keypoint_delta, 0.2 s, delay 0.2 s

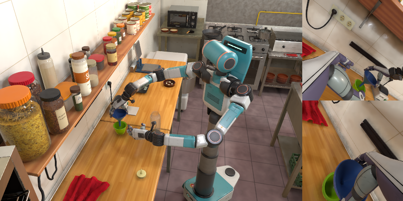R -246 1154 1493, 0 100 3, -95 1 -32, 93, tips 15 -14 120, 21 108 117, 4 106 122, -12 107 119, -28 100 99. L -105 1066 1258, -21 25 95, 97 -4 23, 75, tips 15 -3 122, 21 -92 122, 4 -93 123, -12 -93 120, -28 -92 103. Camera 1347, 0 57 82, 100 0 0

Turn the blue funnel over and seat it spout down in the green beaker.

R499548495495499504503499507t498506501i499495502m500495501r501496502l500500500 L500500500504500502495500500t500501500i500500500m500500500r500500500l500500500
